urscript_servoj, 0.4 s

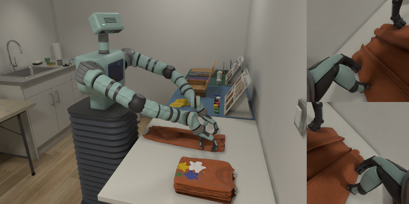R joints 69 21 -79 45 62 -44 66, 644 -91 14, -1 7 -100, 100 6 0, 40, tips 13 14 104, 17 66 105, 4 66 105. L joints 76 22 -97 49 67 -43 83, 634 89 14, -2 -6 -100, -100 -3 2, 40, tips 13 -12 105, 18 -65 105, 3 -65 105. Torso joints 298. Base. Camera 737 -1189 690, -31 88 -35, 94 33 -3
servoj([1.1959, 0.3745, -1.3732, 0.7939, 1.0753, -0.7718, 1.1560]) # right
rq_move(129) # right
set_thumb([0.013, 0.014, 0.104]) # right
set_index([0.017, 0.066, 0.105]) # right
set_middle([0.004, 0.066, 0.105]) # right
servoj([1.3244, 0.3866, -1.6951, 0.8585, 1.1778, -0.7423, 1.4471]) # left
rq_move(128) # left
set_thumb([0.013, -0.012, 0.105]) # left
set_index([0.018, -0.065, 0.105]) # left
set_middle([0.003, -0.065, 0.105]) # left
set_torso([0.298])
set_base([0.000, 0.000, 0.0000])

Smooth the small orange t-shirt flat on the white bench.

servoj([1.2206, 0.4212, -1.4097, 0.8835, 1.0836, -0.8072, 1.2271]) # right
rq_move(127) # right
set_thumb([0.013, 0.012, 0.105]) # right
set_index([0.018, 0.065, 0.105]) # right
servoj([1.3451, 0.4290, -1.6926, 0.9441, 1.1719, -0.7845, 1.4926]) # left
rq_move(129) # left
set_thumb([0.012, -0.014, 0.105]) # left
set_index([0.018, -0.066, 0.106]) # left
set_middle([0.003, -0.066, 0.106]) # left
set_torso([0.296])
set_base([0.000, 0.000, -0.0005])
